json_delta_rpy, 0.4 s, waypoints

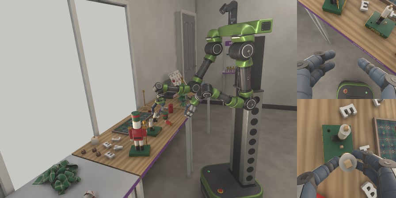R 661 -48 997, 46 25 -85, 81 -51 29, 20, tips 0 -19 145, 12 18 146, -12 19 147. L 457 187 1064, 57 0 -82, 0 -100 0, 42, tips 0 30 145, 12 -29 147, -12 -29 147. Base. Camera 790 1430 1597, -5 -95 -30, -99 8 -9

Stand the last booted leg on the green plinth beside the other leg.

{"right": {"position": {"x": 33.7, "y": 27.0, "z": -25.8}, "rotation": {"roll": 3.4, "pitch": 13.5, "yaw": -20.0}, "grip": 0.04, "thumb": {"thumb_x": 0.0, "thumb_y": 8.1, "thumb_z": -3.0}, "index": {"index_x": 0.0, "index_y": -5.9, "index_z": -1.7}, "middle": {"middle_x": 0.0, "middle_y": -7.0, "middle_z": -1.9}}, "left": {"position": {"x": 0.0, "y": 0.1, "z": 0.0}, "thumb": {"thumb_x": 0.0, "thumb_y": -0.1, "thumb_z": -0.1}, "index": {"index_x": 0.0, "index_y": -0.1, "index_z": -0.1}, "middle": {"middle_x": 0.0, "middle_y": -0.1, "middle_z": -0.1}}}
